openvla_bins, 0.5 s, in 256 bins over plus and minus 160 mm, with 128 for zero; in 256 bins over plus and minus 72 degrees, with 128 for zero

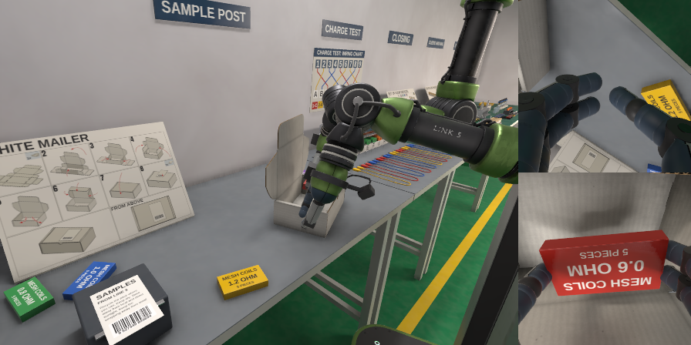R 166 24 823, -25 93 28, -31 20 -93, 90, tips 0 -53 146, 12 54 146, -12 54 147. L 101 94 578, -20 71 67, -32 60 -73, 7, tips 0 13 145, 12 -11 146, -12 -11 146. Base. Camera 432, 0 -93 -37

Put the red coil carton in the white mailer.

128 175 147 139 143 126 151 128 128 128 128 128 128 128 128 128 128 128 128 128 128 128 13 128 128 128 128 128 128 128 128 128 128 128 128
